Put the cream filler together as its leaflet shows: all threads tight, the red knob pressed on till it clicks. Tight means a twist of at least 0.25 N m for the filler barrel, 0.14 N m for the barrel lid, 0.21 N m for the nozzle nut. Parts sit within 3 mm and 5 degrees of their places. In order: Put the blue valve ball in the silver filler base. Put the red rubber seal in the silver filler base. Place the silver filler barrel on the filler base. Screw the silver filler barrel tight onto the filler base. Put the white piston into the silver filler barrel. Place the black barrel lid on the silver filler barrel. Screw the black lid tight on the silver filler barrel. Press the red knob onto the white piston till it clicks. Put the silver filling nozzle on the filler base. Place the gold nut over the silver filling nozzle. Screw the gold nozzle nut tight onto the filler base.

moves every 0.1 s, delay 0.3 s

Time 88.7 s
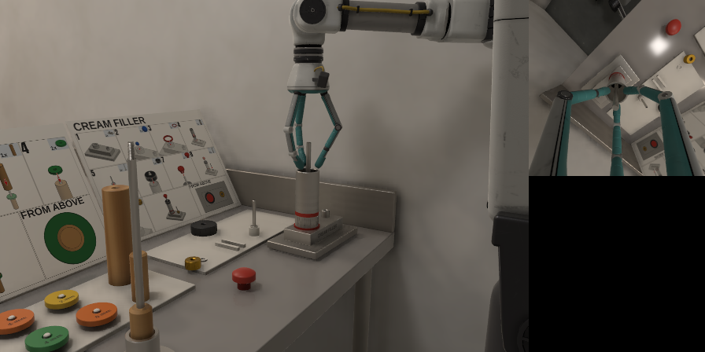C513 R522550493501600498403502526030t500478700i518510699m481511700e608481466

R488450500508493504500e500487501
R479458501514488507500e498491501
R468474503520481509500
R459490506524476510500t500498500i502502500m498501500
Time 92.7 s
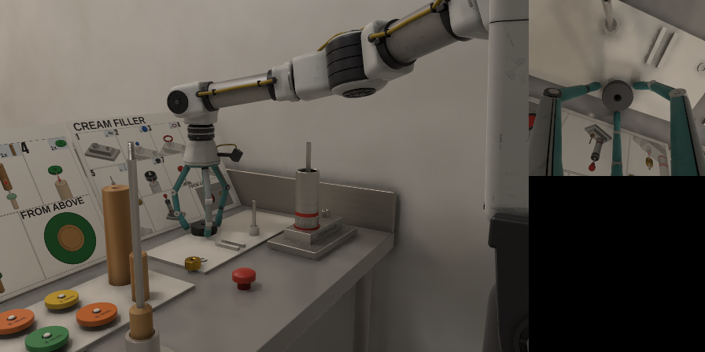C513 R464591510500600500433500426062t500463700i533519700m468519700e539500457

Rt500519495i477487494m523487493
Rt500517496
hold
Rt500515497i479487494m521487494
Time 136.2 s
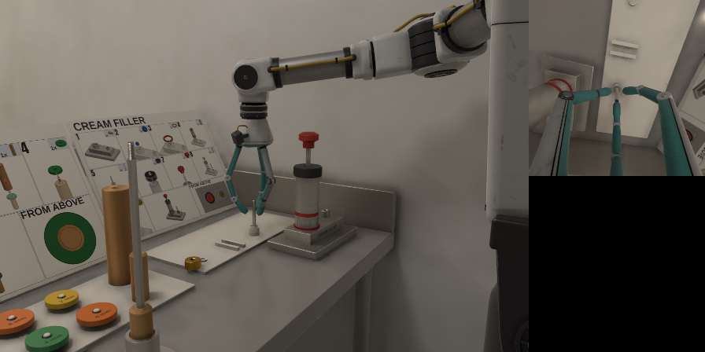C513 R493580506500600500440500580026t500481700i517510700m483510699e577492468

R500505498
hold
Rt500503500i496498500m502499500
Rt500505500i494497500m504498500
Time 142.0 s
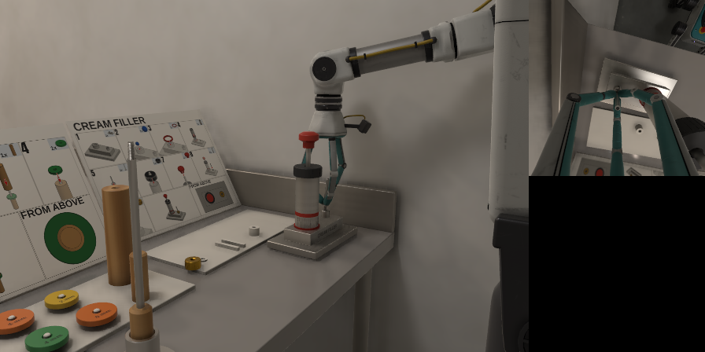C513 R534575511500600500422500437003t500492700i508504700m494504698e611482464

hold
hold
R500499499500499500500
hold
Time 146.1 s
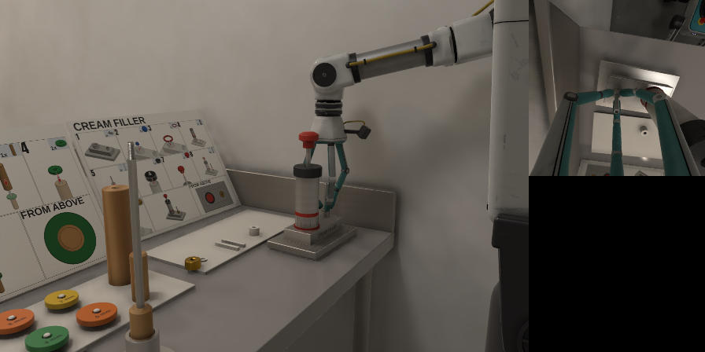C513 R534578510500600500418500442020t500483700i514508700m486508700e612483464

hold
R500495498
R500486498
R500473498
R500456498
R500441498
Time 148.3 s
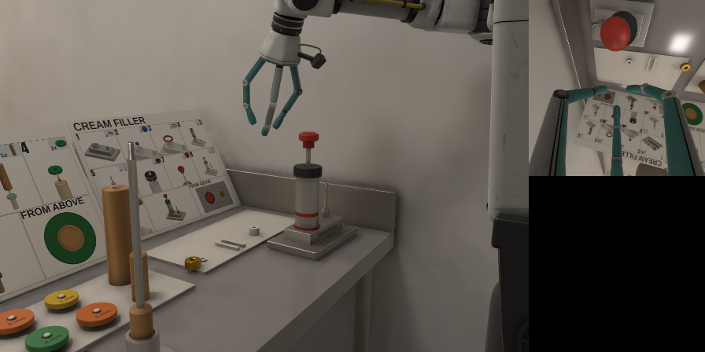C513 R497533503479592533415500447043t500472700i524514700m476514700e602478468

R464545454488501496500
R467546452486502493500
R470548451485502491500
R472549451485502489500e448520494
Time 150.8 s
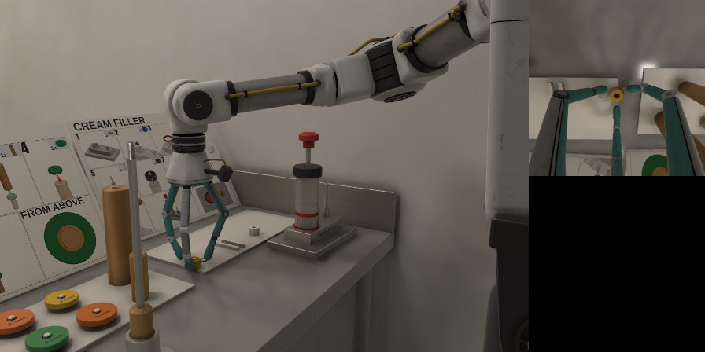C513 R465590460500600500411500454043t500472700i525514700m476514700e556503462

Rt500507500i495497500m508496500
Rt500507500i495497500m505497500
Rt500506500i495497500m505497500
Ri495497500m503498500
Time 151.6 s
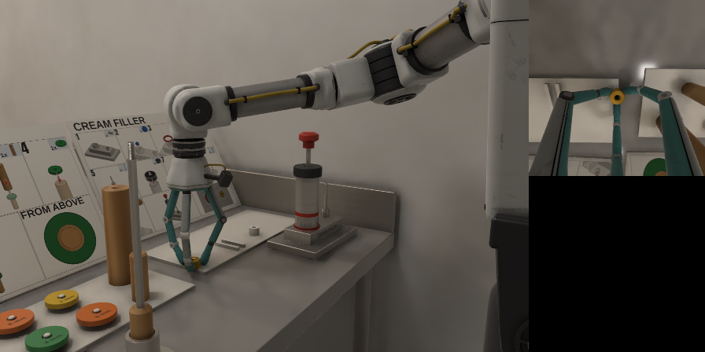C513 R465592460500600500411500454027t500481700i518510700m482510700e556503462

Rt500507498i491494497m511493496
hold
Rm512493496
hold
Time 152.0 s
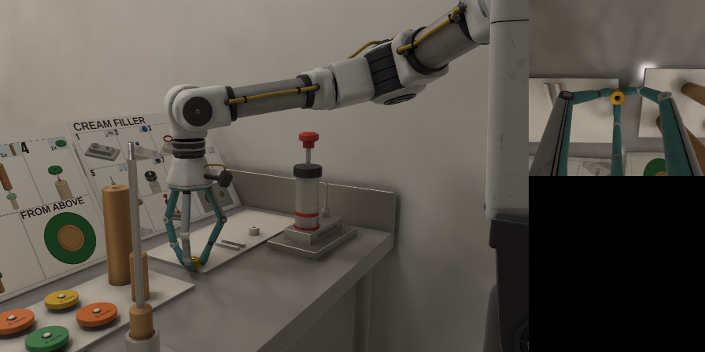C513 R465592460500600500411500454025t500482699i517510699m483510700e556503462

hold
R500490499
R500480499
R500460499
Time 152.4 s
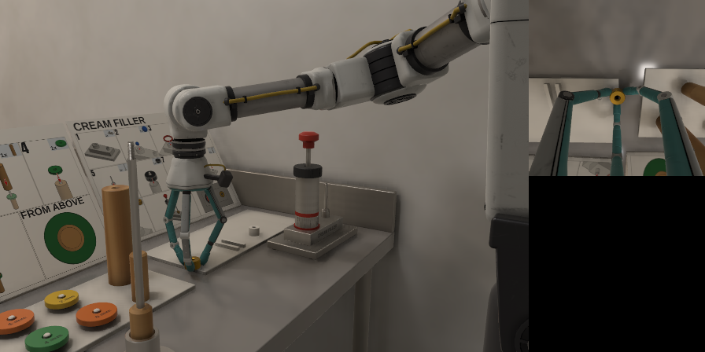C513 R465592460500600500411500454025t500482699i517510699m483510699e556503462

R501442499e504475509
R502429503e504469510
R504424508e506466510
R508425517e507468509
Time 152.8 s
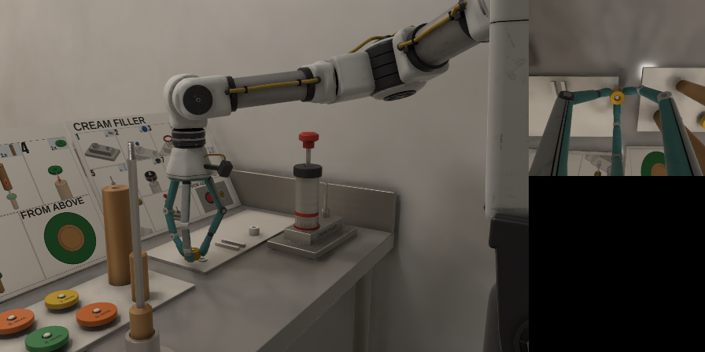C513 R465585460500600500411500454025t500482699i517510699m483510699e556502463

R511427525500499499500e510469508
R515432534500498499500e513469508
R518435540
R521440545500498500500
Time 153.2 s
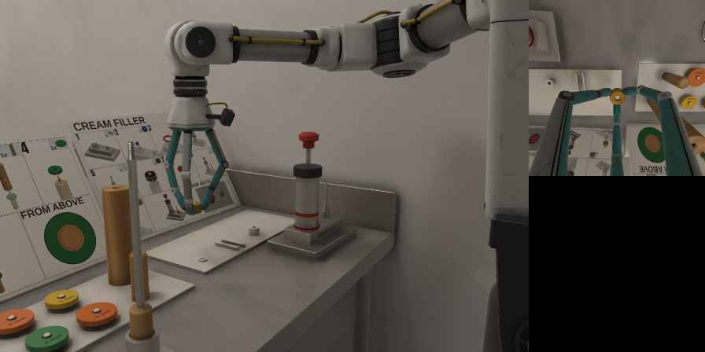C513 R466563463500600501411500454025t500482699i517510699m483510699e558492466

R524443548500498500500
R528447550500498500500
R533450550500498500500
R539455550500498499500
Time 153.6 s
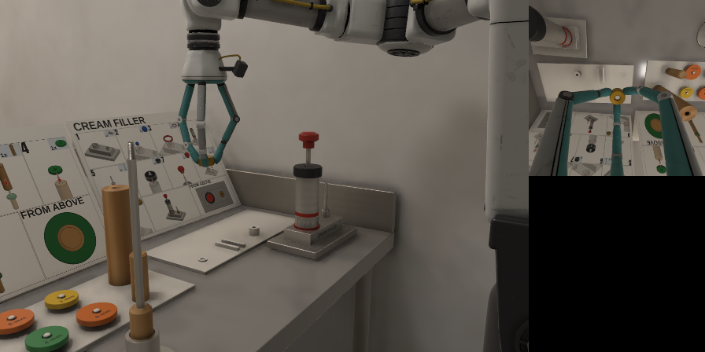C513 R472543476500600500412500452025t500482699i517510699m483510699e563482468

R546461548500497499500
R553467544500497500500e535486503
R560475539500497500500e543489502
R567484532501497500500e552493500
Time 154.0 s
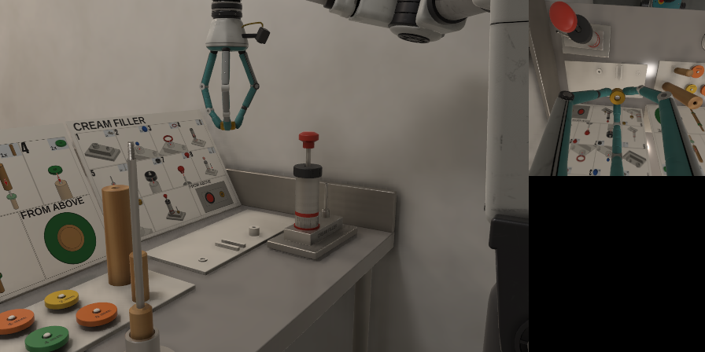C513 R482528492500600500413500450025t500482699i517510699m483510699e569476470

R571495525501497499500e558498497
R571508519501497499500
R569522513500497499500
R563536509
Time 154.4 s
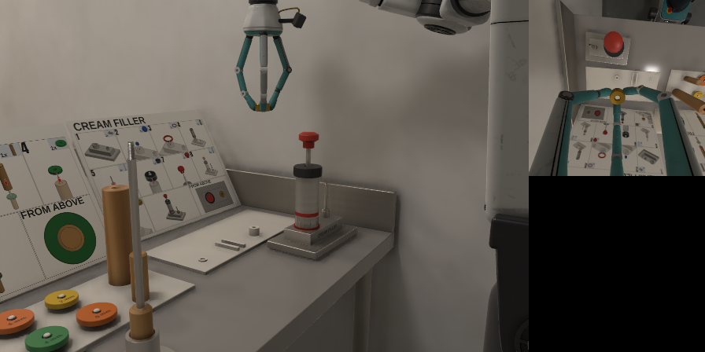C513 R504521506500600500415500447025t500482699i517510699m483510699e586472470

R556548505500498500500i491493496
R545558503
R534563501500499500500
R523561500
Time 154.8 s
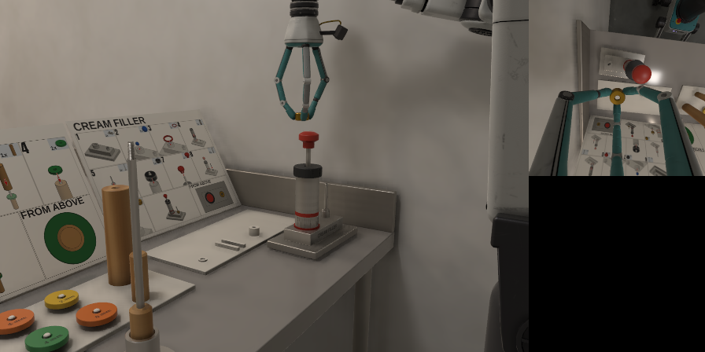C513 R522529510500600500417500445025t500482699i517510699m483510699e600473468

R514554499
R508545499i489495496m512493495
R505535498i490495497m511493496
R503523498
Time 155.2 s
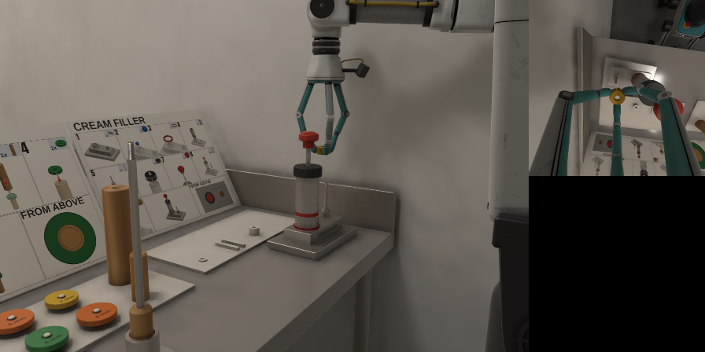C513 R533548511500600500417500444025t500482699i517509699m484510699e612476465

hold
hold
hold
hold
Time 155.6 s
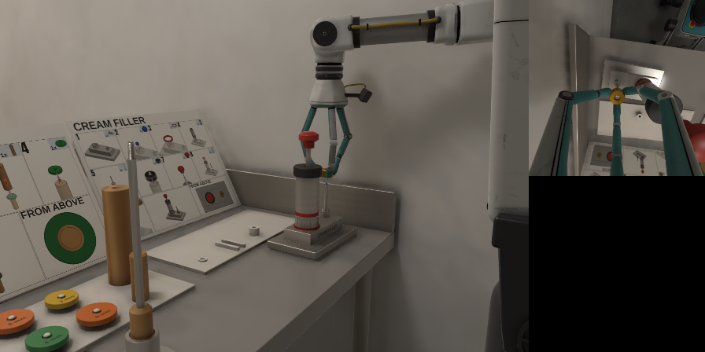C513 R534559510500600500417500444025t500482699i517509699m484509699e614478464

hold
R500499498
R500500498
R500502498
R501504498
R501505498
R500505498
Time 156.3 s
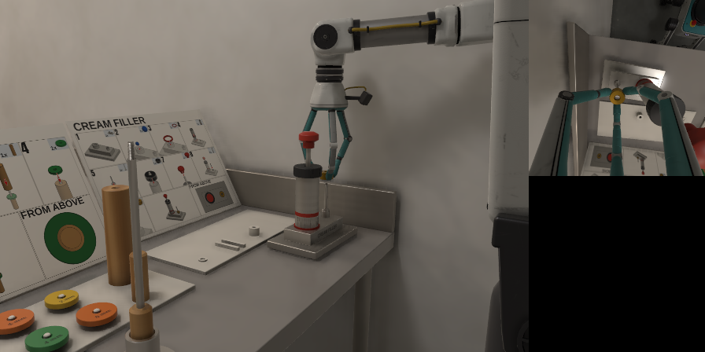C513 R534560510500600500417500444025t500482699i517509699m484509699e614479464

R500505498
R500505498
R500506498
R500506498
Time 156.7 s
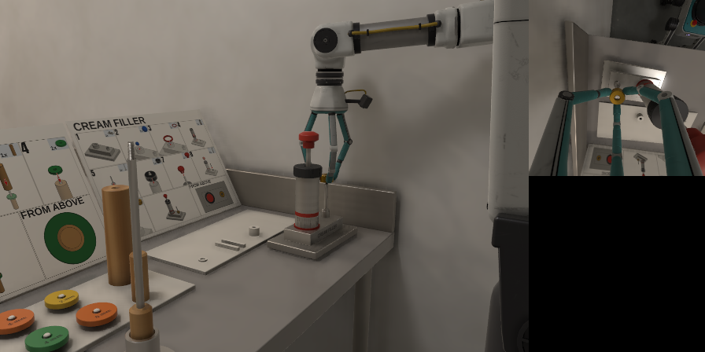C513 R534562510500600500417500444025t500482699i517509699m484509699e614479464

R500506498
R500505498
R500505498
R500505499
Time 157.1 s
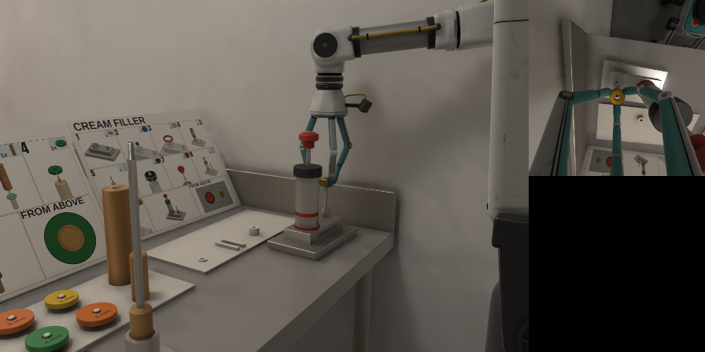C513 R534564510500600500417500444025t500482699i517509699m484509699e613480464

R500504499
hold
R500500498
hold
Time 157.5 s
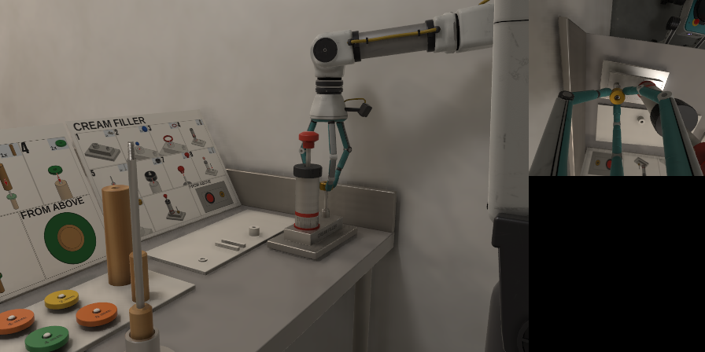C513 R534566510500600500417500444025t500482699i517509699m484509699e613480464

hold
R501504498i489494497m512492495
R501510499
R501517499
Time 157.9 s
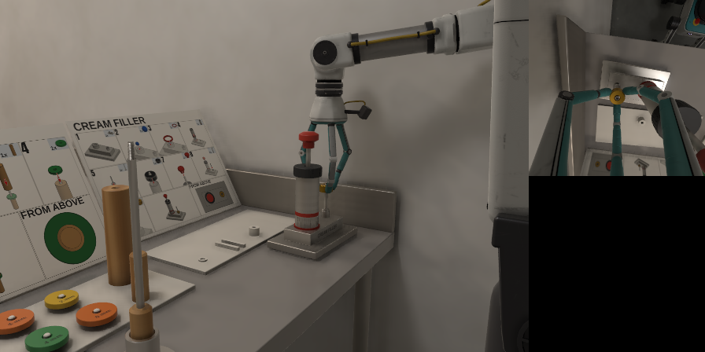C513 R534567510500600500417500444025t500482699i517509699m484509699e613480464

R500520499
R500521498
R500520498
R500517498e496502501
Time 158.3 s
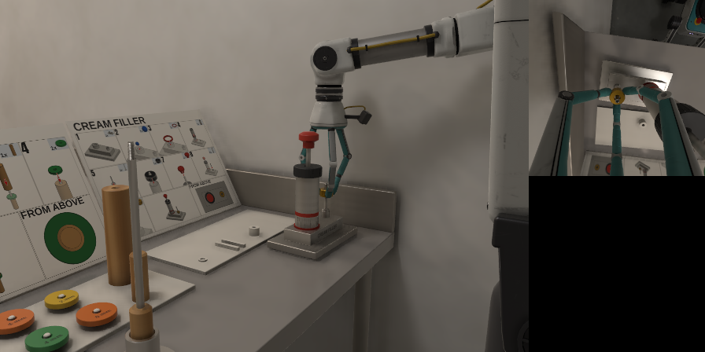C513 R534571510500600500417500444025t500482699i517509699m484509699e613481464

R501513498t500506498i492495497m510494496
R500508499t500502500i497498499m503498499
Rt500499500i501500500m499500500
Rt500499500i501501500m499501500
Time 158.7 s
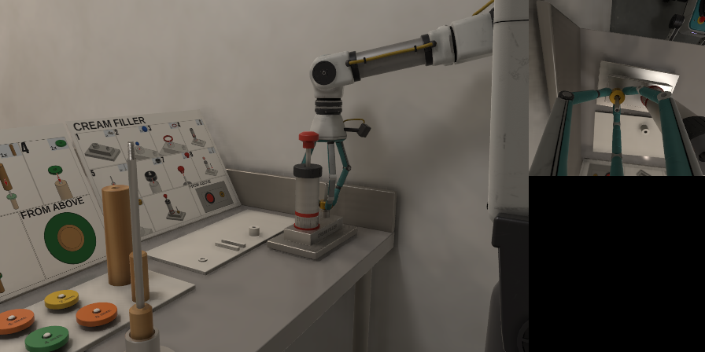C513 R534578510500600500417500444025t500482699i517509699m484509699e612483464

Rt500498500i502501500m499501500
Rt500498500i502502500m498501500
Rt500495500i504503500m496502500
R500498498t500495500m496502500
hold
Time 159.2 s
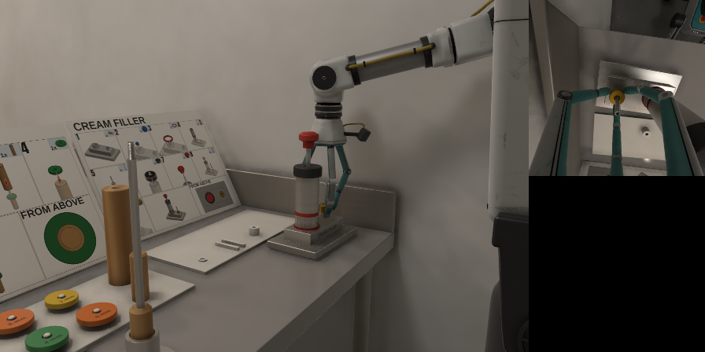C513 R534579510500600500417500444030t500479699i519510699m481511699e611483464

Rm499501500
R500498498500498500500
R500498499500489500500
R500498499500479500500
R500498498500468500500
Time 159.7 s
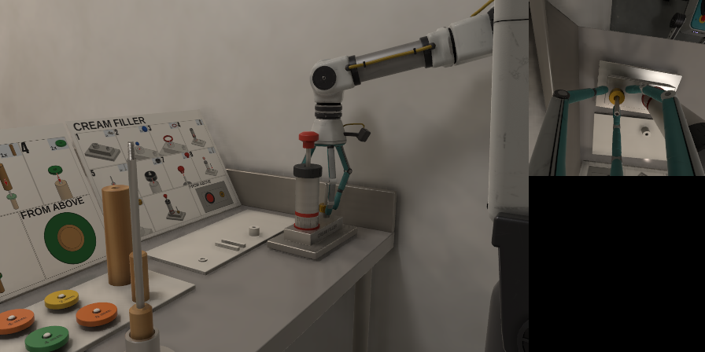C513 R534579510500600500417500444039t500474699i523513699m477513699e611483464

R500498498500461500500
R500497498500458500500
R500497498500457500500
R500497498500459500500
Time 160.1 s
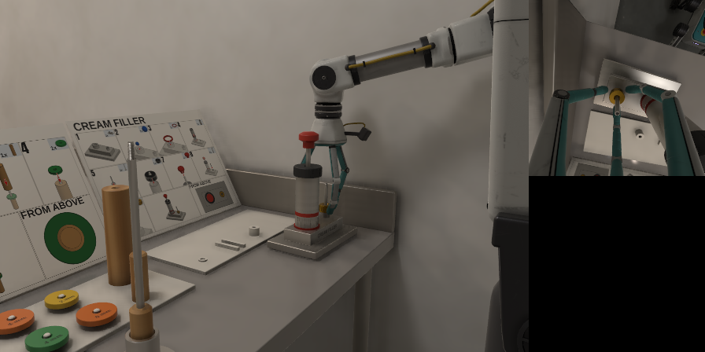C513 R534579510500600500432500427039t500474699i523513699m477513699e611483464

R500498498500463500500t500503500i498499500m502499500
R500498499501468500500t500505500i496498500m504498500
R500498499501478500500
R500498499500506500500t500505500i496498500m504498500
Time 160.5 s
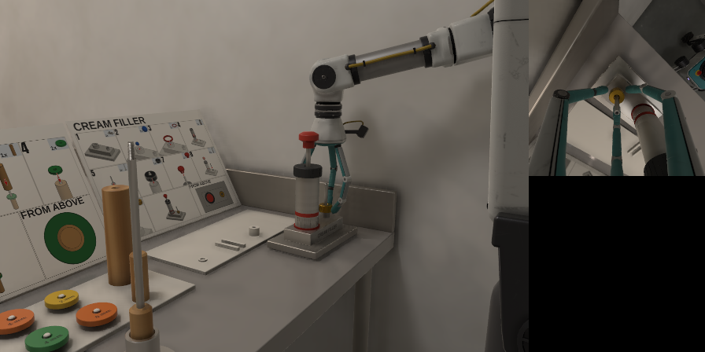C513 R534579510500600500466500406039t500474699i523513699m477513699e611483464

R500498498500536501500t500501500i499500500m501500500
R500499498500559501500t500505498i493496498m506496498e498500501
R501499498500570500500t500509497i488493496m511494496
R500499498500574500500t500511497i487493496m512493496
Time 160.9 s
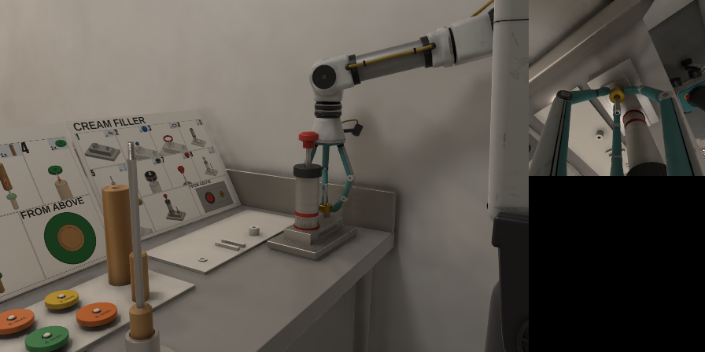C513 R534579510500600500491500400030t500479699i519511699m482511699e611483464

R500498498500571500500t500506499i492496498m507496498
R500498498500554500500t500502499i498499499m502499499
R500498498500529500500t500499500i501501500m499500500
R500498498500493500500t500498500i502501500m498501500
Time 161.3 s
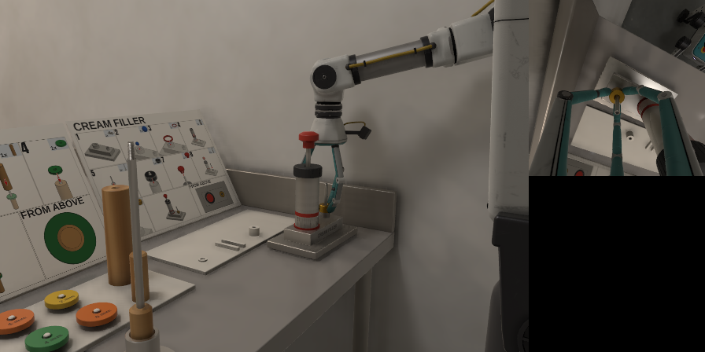C513 R534579510500600500431500428025t500481699i517509699m484510698e611483464

R500498498500462500500t500498500i502501500m498501500
R500498498500440500500t500498500i502501500m498501500e498499501
R500498498500430500500t500501500i499500500m500499500
R500498499500426500500t500501500i499500500m501499500
